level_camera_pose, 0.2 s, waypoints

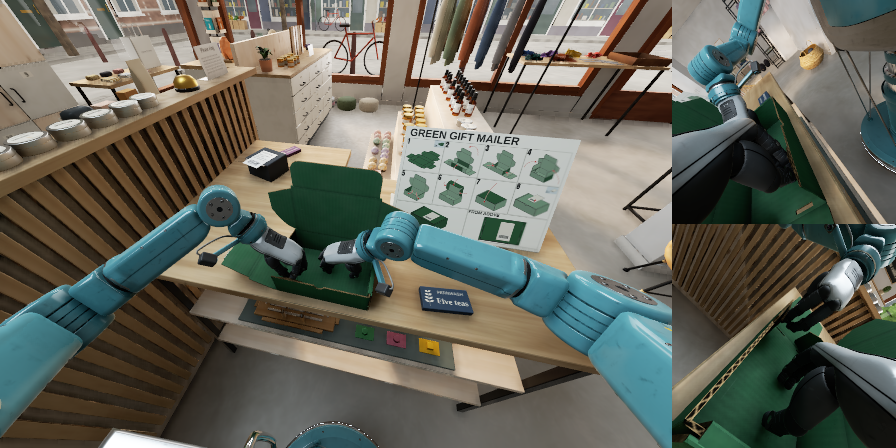R 12 489 321, 3 98 17, -95 -2 31, 44, tips 14 16 124, 21 76 126, 4 75 126. L -107 455 286, 0 100 0, -100 0 9, 0, tips 14 -42 124, 22 -50 125, 4 -50 125. Base. Head 8 45. Camera 1328, 0 70 71, 100 0 0
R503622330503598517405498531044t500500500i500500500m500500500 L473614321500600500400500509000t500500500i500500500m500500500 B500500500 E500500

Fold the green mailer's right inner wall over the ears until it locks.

R505627330505599516405500532029t504503500i500495500 L473612323500600500400500509000t501497499i500501500
